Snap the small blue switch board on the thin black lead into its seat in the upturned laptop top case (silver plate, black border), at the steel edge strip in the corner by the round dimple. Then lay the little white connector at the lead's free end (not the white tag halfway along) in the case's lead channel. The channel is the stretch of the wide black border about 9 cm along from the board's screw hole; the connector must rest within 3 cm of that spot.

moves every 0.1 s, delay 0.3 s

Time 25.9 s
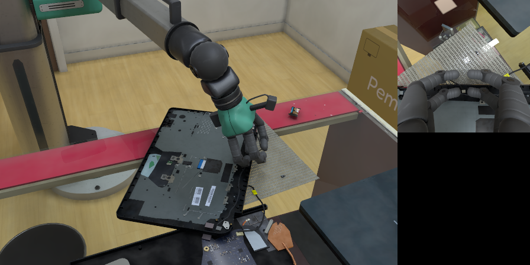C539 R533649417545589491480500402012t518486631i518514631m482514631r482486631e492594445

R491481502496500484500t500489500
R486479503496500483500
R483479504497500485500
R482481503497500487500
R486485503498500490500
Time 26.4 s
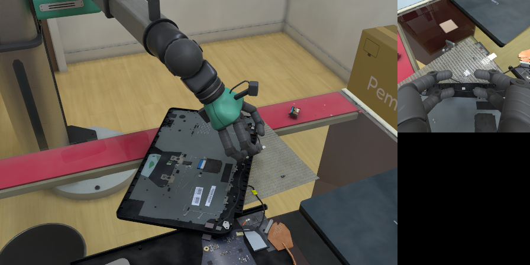C539 R530640418566574486480500402038t518473631i518527631m482527631r482473631e477594449

R489490502499500493500
R494495501499500496500
hold
hold
hold
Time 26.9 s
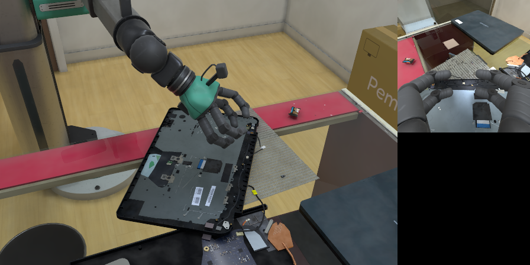C539 R523632420577562484480500402040t518472631i518528631m482528631r482472631e465594452

hold
hold
hold
hold
hold
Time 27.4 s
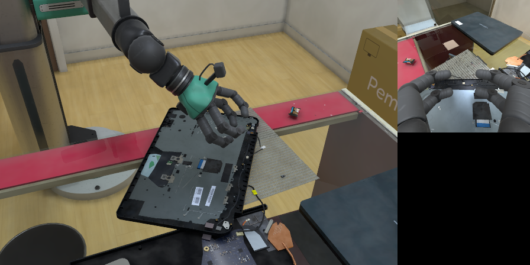C539 R523632420577561484480500402040t518472631i518528631m482528631r482472631e465594452

hold
hold
hold
hold
hold
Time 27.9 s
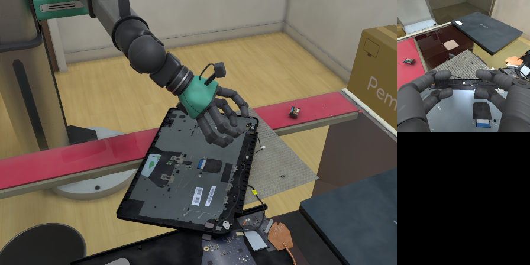C539 R523632420577561484480500402040t518472631i518528631m482528631r482472631e465594452

done
